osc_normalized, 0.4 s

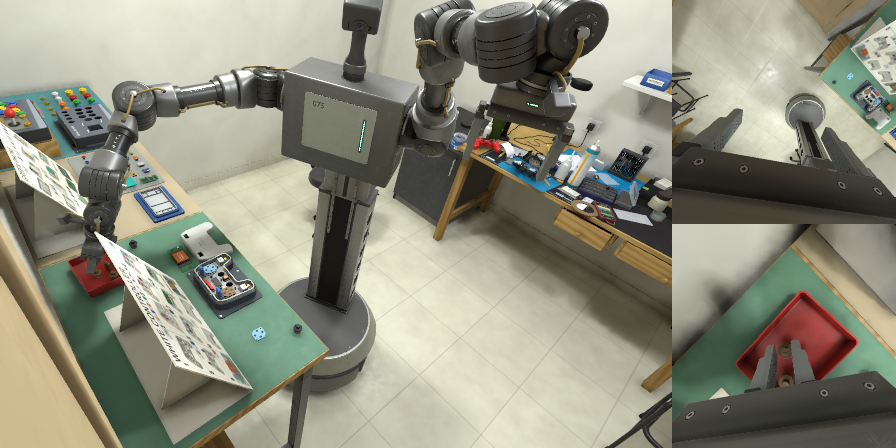R 626 -494 51, 19 -29 -94, -84 -54 0, 21. L 482 411 616, 0 0 -100, 0 -100 0, 110. Camera 1126 328 914, -74 -21 -63, -37 92 12

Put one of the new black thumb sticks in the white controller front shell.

[-0.498, -0.017, 0.058, -0.004, 0.000, -0.072, 0.62, 0.000, 0.000, 0.000, 0.000, 0.000, 0.000, -1.00]
